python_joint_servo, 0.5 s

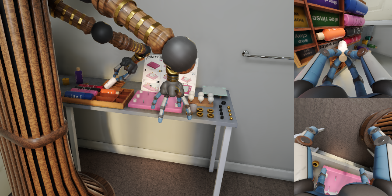R joints 98 66 -122 120 52 -77 -57, 410 -458 95, 0 0 -100, 0 100 0, 195, tips 0 -110 179, 109 0 179, 0 109 179, -109 0 179. L joints -65 64 100 64 -113 -86 -20, 607 77 137, -24 67 -70, -84 22 50, 20, tips 0 19 179, 20 0 179, 0 -20 179, -20 0 178. Torso joints 500. Base. Camera -580 -943 653, 77 50 -40, 55 -84 2
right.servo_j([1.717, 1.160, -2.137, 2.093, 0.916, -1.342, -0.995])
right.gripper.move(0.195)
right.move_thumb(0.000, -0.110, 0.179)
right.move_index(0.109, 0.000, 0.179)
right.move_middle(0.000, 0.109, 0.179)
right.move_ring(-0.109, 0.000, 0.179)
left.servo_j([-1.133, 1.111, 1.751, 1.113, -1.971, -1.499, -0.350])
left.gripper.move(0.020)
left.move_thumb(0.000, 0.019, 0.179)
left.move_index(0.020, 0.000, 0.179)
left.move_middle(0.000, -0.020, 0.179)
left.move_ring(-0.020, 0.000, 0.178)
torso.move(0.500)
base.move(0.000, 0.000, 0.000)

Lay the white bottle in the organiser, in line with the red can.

left.servo_j([-1.109, 1.079, 1.747, 1.051, -1.954, -1.495, -0.309])
left.gripper.move(0.010)
left.move_thumb(0.000, 0.018, 0.178)
left.move_index(0.017, 0.000, 0.177)
left.move_middle(0.000, -0.017, 0.177)
left.move_ring(-0.017, 0.000, 0.177)
